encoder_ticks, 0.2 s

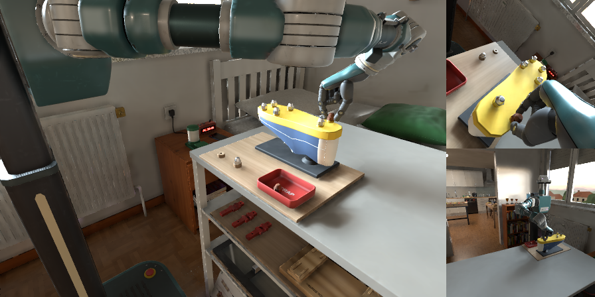R joints 85 53 -89 55 125 -92 -101, 569 -337 160, 1 0 -100, -21 98 0, 4, tips 16 34 124, 16 61 125, 7 45 63, -10 42 56, -22 41 51. Torso joints 692. Base. Camera -50 -673 397, 54 71 -45, 79 -61 -4
3011,2651,1039,2676,3473,1006,901,4,16,34,124,16,61,125,7,45,63,-10,42,56,-22,41,51,692,0,0,2048

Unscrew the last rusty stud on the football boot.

3036,2560,989,2556,3458,867,690,0,16,37,123,17,57,124,7,45,63,-11,42,56,-21,41,51,691,0,0,2048
